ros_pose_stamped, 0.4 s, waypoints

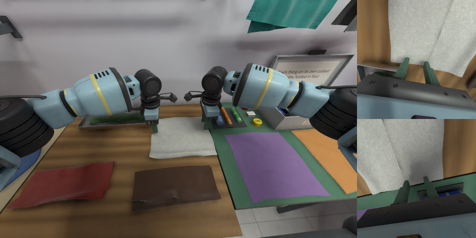R 583 -157 812, -1 0 -100, 100 -3 -1, 37. L 588 63 808, -1 1 -100, -100 1 1, 38. Base. Head -5 45. Camera 226 -7 1210, 70 -6 -71, -9 -100 0
right_pose: {position: {x: 0.5831, y: -0.1571, z: 0.8121}, orientation: {x: -0.716, y: -0.698, z: 0.002, w: 0.003}}
right_gripper: {position: 0.0373}
left_pose: {position: {x: 0.5885, y: 0.0633, z: 0.8084}, orientation: {x: -0.705, y: 0.710, z: 0.006, w: 0.001}}
left_gripper: {position: 0.0377}
base: {forward: 0.0000, left: 0.0000, turn_left: 0.000}
head: {pan: -0.086, tilt: 0.787}

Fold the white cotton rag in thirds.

right_pose: {position: {x: 0.6070, y: -0.1548, z: 0.8295}, orientation: {x: -0.716, y: -0.698, z: 0.002, w: 0.003}}
right_gripper: {position: 0.0403}
left_pose: {position: {x: 0.6116, y: 0.0623, z: 0.8262}, orientation: {x: -0.705, y: 0.709, z: 0.007, w: 0.000}}
left_gripper: {position: 0.0398}
base: {forward: 0.0001, left: 0.0000, turn_left: 0.000}
